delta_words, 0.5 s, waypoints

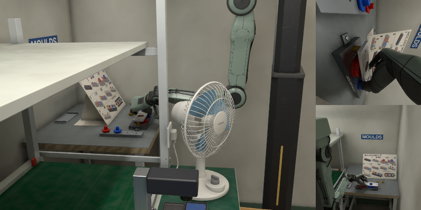R -99 518 1657, 11 61 79, -99 -3 16, 32, tips 19 21 149, 20 91 150, 8 54 76, -13 52 68. Base. Camera 1371, -1 27 96, 100 3 0

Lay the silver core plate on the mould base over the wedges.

R right 0 tipaway 0 open 4t500496500i500504500m500500500r500500500 B500500500
